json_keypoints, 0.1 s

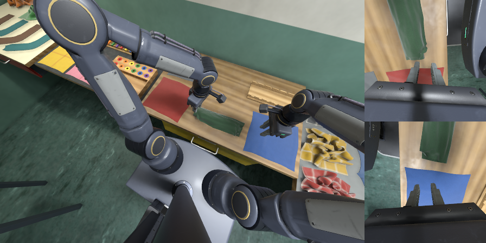R 365 -192 942, -2 1 -100, 96 28 -2, 26. L 324 119 940, 0 0 -100, -99 16 0, 26. Base. Head 30 66. Camera 23 30 1464, 35 20 -91, 50 -87 0
{"right": {"points": [367.0, -192.6, 1061.9, 342.7, -198.0, 942.3, 386.5, -185.1, 941.5]}, "left": {"points": [324.5, 118.7, 1060.3, 301.2, 122.7, 940.4, 346.8, 115.2, 940.2]}, "base": [0.0, 0.0, 0.000], "head": [0.519, 1.154]}

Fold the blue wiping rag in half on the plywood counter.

{"right": {"points": [373.7, -210.5, 1057.8, 349.4, -215.5, 938.3, 393.3, -203.3, 937.5]}, "left": {"points": [331.8, 86.3, 1056.1, 309.1, 90.2, 936.1, 355.0, 84.0, 936.1]}}
